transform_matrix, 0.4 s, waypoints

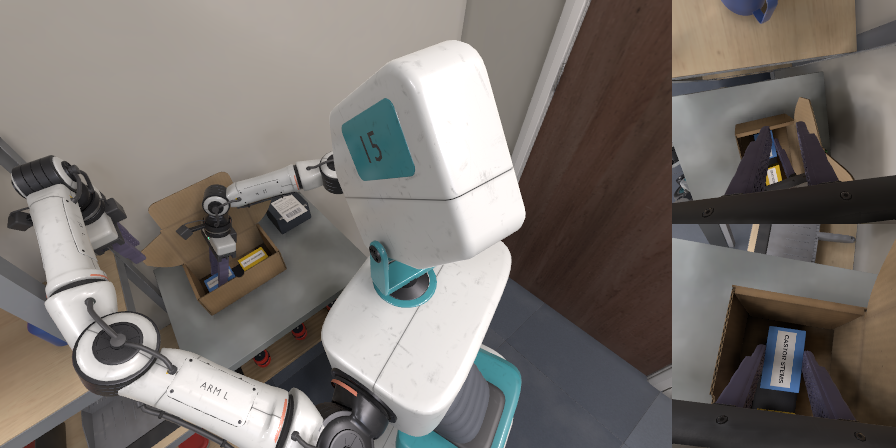R 587 109 51, 11 36 -93, 95 -30 0, 49. L 629 213 266, 26 -9 -96, 91 -31 28, 34. Base. Camera -46 258 762, 47 -50 -73, -80 -58 -12
right matrix: 0.281 0.953 0.113 0.587 0.884 -0.303 0.357 0.109 0.374 -0.001 -0.927 0.051; gripper: 0.049
left matrix: 0.327 0.908 0.261 0.629 0.945 -0.314 -0.090 0.213 0.000 0.276 -0.961 0.266; gripper: 0.034
base: 0.000 0.000 0.000

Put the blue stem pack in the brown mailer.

right matrix: 0.284 0.952 0.117 0.587 0.883 -0.307 0.354 0.109 0.373 0.003 -0.928 0.052; gripper: 0.062
left matrix: 0.327 0.908 0.261 0.628 0.945 -0.314 -0.090 0.212 0.000 0.276 -0.961 0.266
base: 0.000 0.000 0.001
